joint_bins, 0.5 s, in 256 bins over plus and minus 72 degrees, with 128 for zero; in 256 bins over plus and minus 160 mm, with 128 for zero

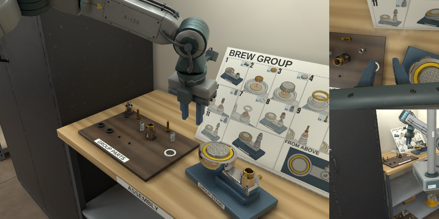R joints -46 60 -63 85 70 68 111, 664 146 128, 13 19 -97, 62 -78 -7, 32. Torso joints 573. Camera 412 -429 468, 26 85 -45, 96 -29 0

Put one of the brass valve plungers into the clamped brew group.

116 121 142 143 151 108 95 74 128
